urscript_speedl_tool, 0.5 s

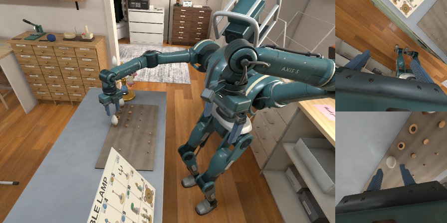R -261 646 802, 0 100 0, 68 0 73, 47. L 170 362 406, 0 100 0, -40 0 92, 110. Base. Camera 763, 3 62 79, 100 -5 0

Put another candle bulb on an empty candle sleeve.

speedl(in_tool([0.003, 0.001, 0.106, 0.00, 0.00, 0.00]), a=5) # right
rq_move(147) # right
speedl(in_tool([0.000, 0.000, 0.000, 0.00, 0.00, 0.00]), a=5) # left
rq_move(0) # left
set_base([0.000, 0.000, 0.000])
